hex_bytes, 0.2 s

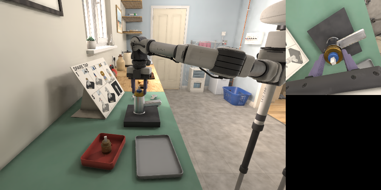R -16 239 716, 0 100 1, 96 0 -29, 47. Camera 383, 0 34 94, 100 -1 0

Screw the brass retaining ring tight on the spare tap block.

8017FE8007EE80CD1BA96
